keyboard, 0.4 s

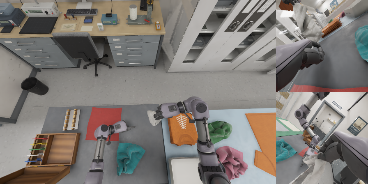R 115 644 121, -52 85 -10, -83 -53 -17, 0, tips 15 37 125, 21 49 125, 5 51 126, -12 43 56, -28 40 51. L -88 910 89, 33 93 12, -88 36 -31, 0, tips 33 -78 94, 26 -110 121, 5 -40 64, -11 -37 59, -27 -37 55. Base. Camera 1737, 0 91 41, 100 0 0

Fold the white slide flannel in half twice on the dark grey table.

R> a4 f13 w10 i1 l1
